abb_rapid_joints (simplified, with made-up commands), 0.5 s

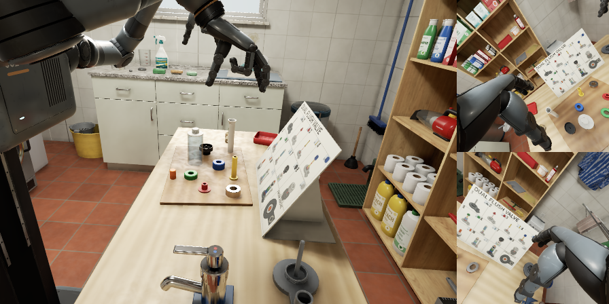R joints 98 43 -62 86 -110 90 -118, 572 37 387, 0 0 -100, 100 0 0, 96, tips 17 -13 122, 29 106 123, 6 107 125, -13 40 67. L joints 0 79 45 124 87 -101 26, 430 431 438, 0 0 -100, -100 0 0, 96, tips 17 13 122, 29 -106 123, 6 -107 125, -13 -40 67. Torso joints 668. Base. Camera 602 -621 520, -5 91 -42, 100 8 5
T_ROB_R: MoveAbsJ [98.2,43.2,-62.0,86.5,-109.6,89.9,-117.6], v10, fine, tool0;
T_ROB_R: g_MoveTo 96.0;
T_ROB_R: Set_thumb [16.8,-12.9,121.9];
T_ROB_R: Set_index [29.1,106.0,123.5];
T_ROB_R: Set_middle [5.6,107.0,124.6];
T_ROB_R: Set_ring [-13.1,40.3,66.7];
T_ROB_L: MoveAbsJ [0.0,78.9,45.3,123.6,87.0,-101.4,26.0], v10, fine, tool0;
T_ROB_L: g_MoveTo 96.0;
T_ROB_L: Set_thumb [16.8,13.0,121.8];
T_ROB_L: Set_index [29.1,-106.0,123.5];
T_ROB_L: Set_middle [5.6,-106.9,124.6];
T_ROB_L: Set_ring [-13.1,-40.4,66.7];
Set_torso [667.9];
Set_base [0.0,0.0,0.0];

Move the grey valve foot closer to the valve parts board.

T_ROB_R: MoveAbsJ [96.2,45.0,-62.8,87.8,-110.6,88.7,-116.7], v50, fine, tool0;
T_ROB_R: g_MoveTo 92.7;
T_ROB_R: Set_thumb [16.8,-5.9,123.9];
T_ROB_R: Set_index [28.1,99.0,124.5];
T_ROB_R: Set_middle [5.6,100.0,124.6];
T_ROB_R: Set_ring [-12.9,40.3,66.6];
T_ROB_L: MoveAbsJ [0.1,79.0,45.4,123.8,87.0,-101.5,26.2], v10, fine, tool0;
T_ROB_L: Set_thumb [16.8,12.6,122.0];
T_ROB_L: Set_ring [-12.9,-40.4,66.6];
